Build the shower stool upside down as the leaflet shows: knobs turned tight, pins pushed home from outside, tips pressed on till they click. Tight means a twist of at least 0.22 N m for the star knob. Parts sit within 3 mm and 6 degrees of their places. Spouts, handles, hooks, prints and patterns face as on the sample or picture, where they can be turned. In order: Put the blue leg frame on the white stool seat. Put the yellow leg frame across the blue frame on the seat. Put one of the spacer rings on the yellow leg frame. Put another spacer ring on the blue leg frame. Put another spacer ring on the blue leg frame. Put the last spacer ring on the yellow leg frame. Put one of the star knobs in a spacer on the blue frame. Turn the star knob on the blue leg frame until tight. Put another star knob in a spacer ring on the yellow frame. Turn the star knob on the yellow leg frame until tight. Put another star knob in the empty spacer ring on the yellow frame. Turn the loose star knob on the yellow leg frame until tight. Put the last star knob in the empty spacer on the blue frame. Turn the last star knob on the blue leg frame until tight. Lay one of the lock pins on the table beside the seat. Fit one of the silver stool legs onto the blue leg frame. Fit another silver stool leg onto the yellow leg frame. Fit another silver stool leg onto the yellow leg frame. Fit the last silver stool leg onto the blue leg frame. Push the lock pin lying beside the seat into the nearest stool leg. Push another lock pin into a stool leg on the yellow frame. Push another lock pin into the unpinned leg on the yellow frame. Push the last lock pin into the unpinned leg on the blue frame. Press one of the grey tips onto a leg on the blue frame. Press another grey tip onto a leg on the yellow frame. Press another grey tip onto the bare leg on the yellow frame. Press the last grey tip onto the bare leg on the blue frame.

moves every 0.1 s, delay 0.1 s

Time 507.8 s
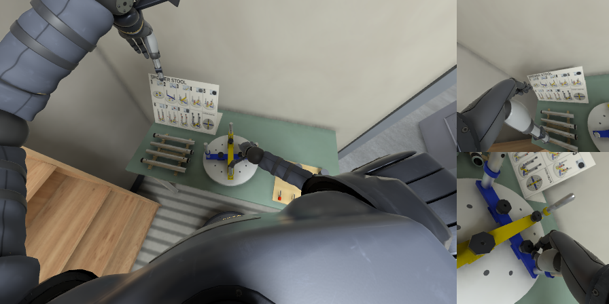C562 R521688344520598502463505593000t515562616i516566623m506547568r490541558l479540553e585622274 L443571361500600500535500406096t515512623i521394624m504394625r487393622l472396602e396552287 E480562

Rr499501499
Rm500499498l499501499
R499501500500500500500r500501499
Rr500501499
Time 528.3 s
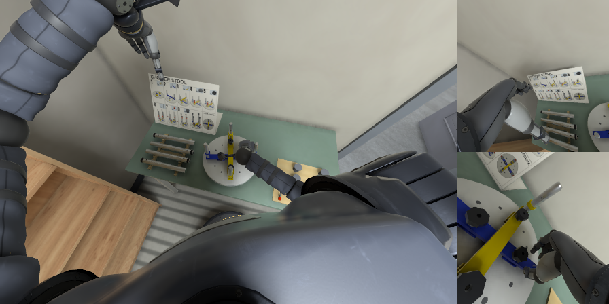C562 R520687347524597502498498600017t515524625i515568626m506543575r490540566l479539560e571628269 L444571361500600500535500406096t515512623i521394624m504394625r487393622l472396602e396552287 E480562

R501501500500500500500t500505500i500494500
Rt500505500i500494500
R500501500t500505500i500494500
Rt500505500i501494500
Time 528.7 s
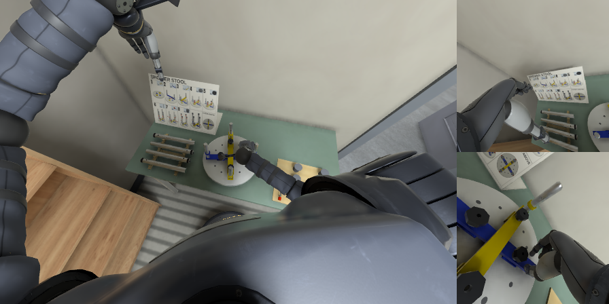C562 R520687347524597502498498600009t515529625i515562626m506543575r490540566l479539559e571628269 L444571361500600500535500406096t515512623i521394624m504394625r487393622l472396602e396552287 E480562

Rt500506500i501494500
Rt500506500i501494500
Rt500506500i501494500
Rt500506499i501495499
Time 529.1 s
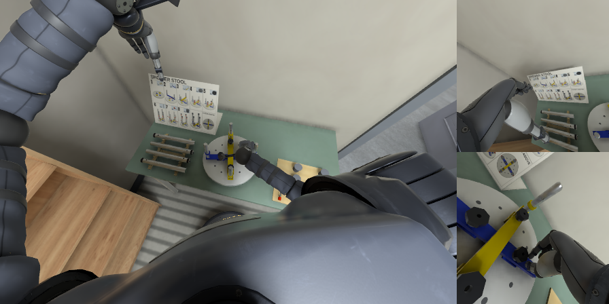C562 R520687347524597502498498600000t515537625i517554626m506543575r490540566l479539559e571628270 L444571361500600500535500406096t515512623i521394624m504394625r487393622l472396602e396552287 E480562

Rt500506499i500496499
Rt500507498i501493498m500500499
Rt503524489i505475488m500500497r500500498l500500498
Rt506542474i510457470r500500497l500500497
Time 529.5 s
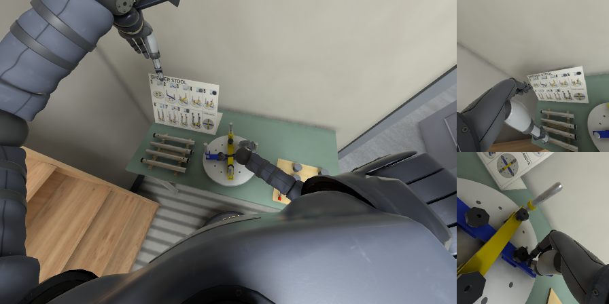C562 R520687347524597502498498600000t515541624i517550625m506543573r490540566l479539559e571628269 L443571361500600500535500406096t515512623i521394624m504394625r487393622l472396602e396552287 E480562

Rt510552458i514449452m500500497r500500497
Ri514450453m500500497r500500497l501501497
Rt514547461m500500497r500500497
Rt513531473i507473472m500500498r500500497l500501498
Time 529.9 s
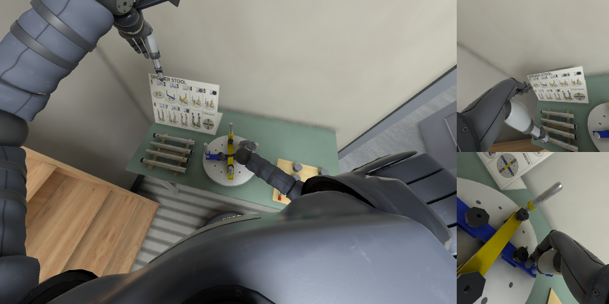C562 R520687347524597502498498600000t510561614i523523609m506546569r490540562l479540556e571628269 L443571361500600500535500406096t515512623i521394624m504394625r487393622l472396602e396552287 E480562

Rt512526479i503488489m500501498r500500497l500500498
Rt511525481i502488490l500500498
Rt510523482i503485485m500499499r500501497l500500498
Rt510522483i505481479m500498500l500501498
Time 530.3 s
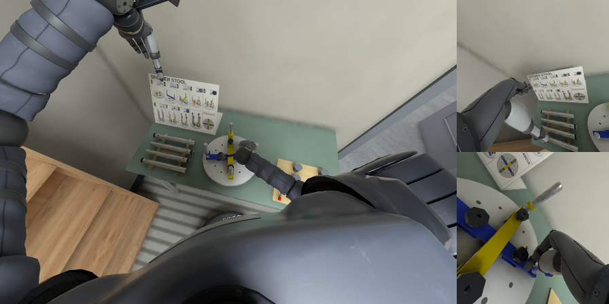C562 R520687347524597502498498600000t512566611i522525612m506551568r491541558l479540553e571628270 L443571361500600500535500406096t515512623i521394624m504394625r487393622l472396602e396552287 E480562

Rt509521483
Rr499501499l500501499
Ri504483482r499501499
Rt509520484i504484483
Rr500501499l500500499
hold
Rr500501499
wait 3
Ri504484483
Rt502470514i494528516m500492505r500498510l500497509
Rt502472514
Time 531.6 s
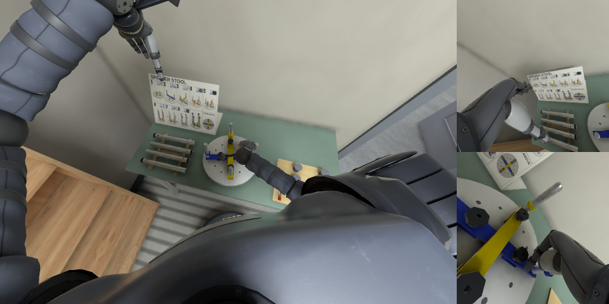C562 R520687347524597502498498600000t512563613i522525612m506550570r490542558l479541552e571628270 L443571361500600500535500406096t515512623i521394624m504394625r487393622l472396602e396552287 E480562

hold
Rt505487506
Rt506490504
Rt506492504
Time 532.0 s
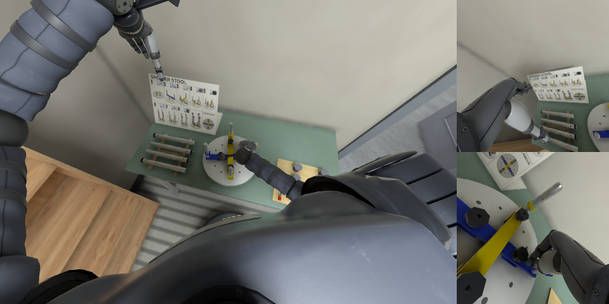C562 R520687347524597502498498600000t508549621i519538621m506544574r490541566l479539559e571628270 L444571361500600500535500406096t515512623i521394624m504394625r487393622l472396602e396552287 E480562

Rt507493503i498511504
R501501500500501500500t507498501i499506502l500500499
R501501500501503500500t507493503i498511504
R500501500501504500500t516544463i510463463m501500497r500500497l501500497
R500502499501504501500
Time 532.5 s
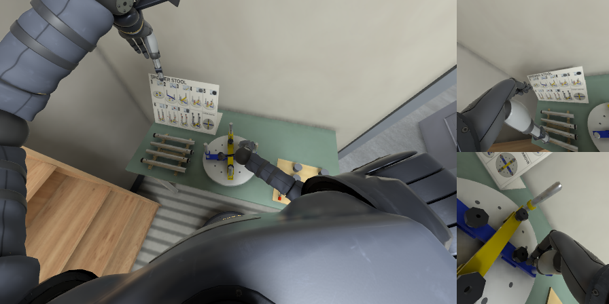C562 R520687347525597502501497600000t508549621i519538620m506544574r490541566l479539559e569629269 L444571361500600500535500406096t515512623i521394624m504394625r487393622l472396602e396552287 E480562

R500501499501504501500t515540465i509468466m500500497r500500497l501501497
R501501499501504500500t513530475i504483482m500500498r500500497l500500498
R501501499501504500500t512528477i503485485m500500498l500500498
R501501499502504500500i503486486m500500498r500500497l500500498
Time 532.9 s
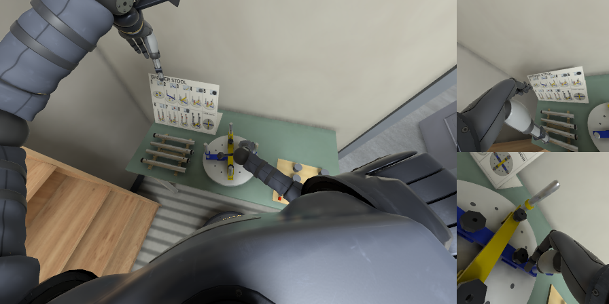C562 R520687347525597502506497600000t510563613i523522609m506549570r490540562l479540556e568629269 L444571361500600500535500406096t515512623i521394624m504394625r487393622l472396602e396552287 E480562

R501501499502504500500t511526479i504483482m500499498r500500497l500501498
R501501498501503501500t511524481i505482481l500501498
R501501498501502501500t510522482r500501497l500501498
R501501498501502500500t510522482l500500498
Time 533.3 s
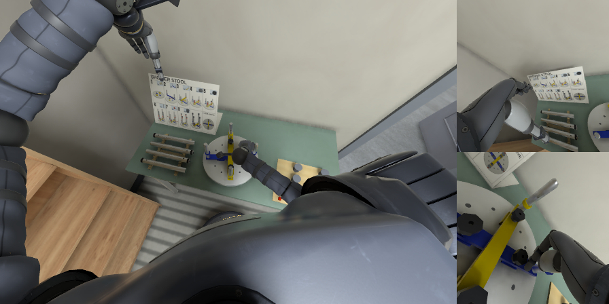C562 R520687347525597502510496599000t511566611i522523610m506552570r490540559l479541554e566630268 L444571361500600500535500406096t515512623i521394624m504394625r487393622l472396602e396552287 E480562

R501501498501502500500l499500498
R500501499500500500500r499501499l499501498
Rr499501499
Ri504483482r499501499
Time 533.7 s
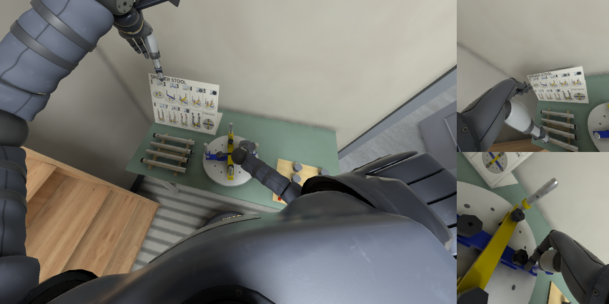C562 R520687347525597501510496599000t512567611i522523610m506552570r490542557l478542551e566630268 L444571361500600500535500406096t515512623i521394624m504394625r487393622l472396602e396552287 E480562

Rt509521483r500501499
hold
Rt508520484i504484484
R501500499t504505497i500500499r500499502l500499501
Rt503473511i495528513m500495501r500499504l501497504
Rt500456513i493552515m500493505r500498508l500498505
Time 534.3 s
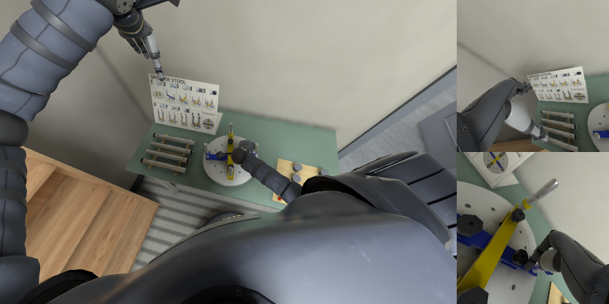C562 R520687347525597501510496599000t511562613i522526611m506550571r490541558l478541552e566630268 L444571361500600500535500406096t515512623i521394624m504394625r487393622l472396602e396552287 E480562

Rt500456511i493549514l500498507
Rt501467505i495550508m500496502l500499506
Rt506483502i496545505r500500502l500499505
Ri499511500r500500502
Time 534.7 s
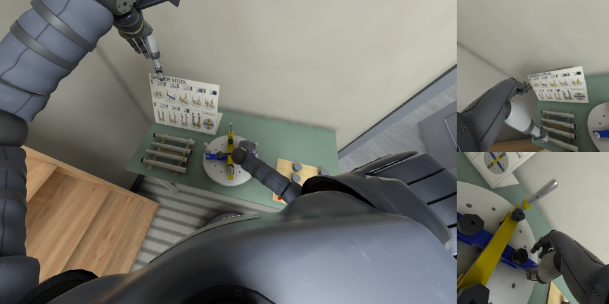C562 R520687347525597502510496599031t511518624i515583625m506544575r490540565l479539560e566630269 L444571361500600500535500406096t515512623i521394624m504394625r487393622l472396602e396552287 E480562

Ri500496501
hold
Ri500495500
Ri500498500
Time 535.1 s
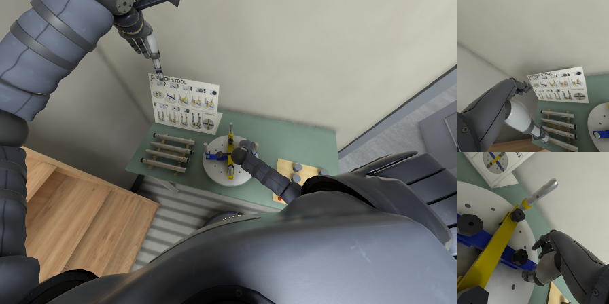C562 R520687347525597502511496599031t515515625i515580626m506544574r490540566l479539561e566630269 L443571361500600500535500406096t515512623i521394624m504394625r487393622l472396602e396552287 E480562

hold
Rl500499499
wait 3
Rl499500499
hold
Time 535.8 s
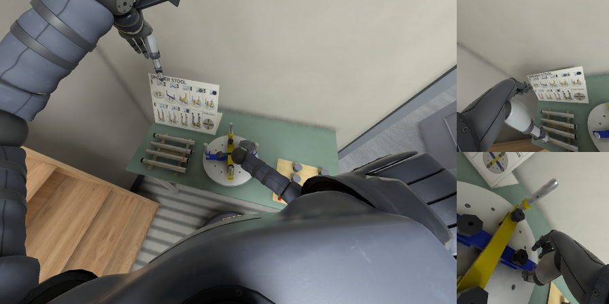C562 R520687347525597502511496599031t515515625i515579625m506544574r490540566l478539560e566630268 L444571361500600500535500406096t515512623i521394624m504394625r487393622l472396602e396552287 E480562

hold
Rl500500499
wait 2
R501501499500499501500
R501501499500497501500
R501501499500497500500
R500501500500497500500
